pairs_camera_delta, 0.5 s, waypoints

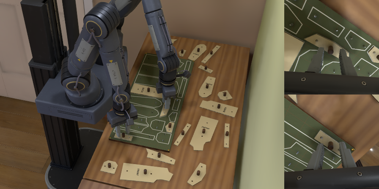R -77 152 1660, 0 73 69, -89 31 -34, 30. L 104 37 1784, -1 73 68, 22 67 -71, 30. Base. Camera 1294, 0 -73 -68

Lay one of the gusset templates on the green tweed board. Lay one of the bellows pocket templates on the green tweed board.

R: position x=-30 y=+44 z=-80 rotation rx=-0.2 ry=+1.1 rz=+1.0 | L: position x=+40 y=+43 z=-80 rotation rx=+0.1 ry=+8.0 rz=+7.1 | base forward=+0 left=+0 turn_left=+0.0
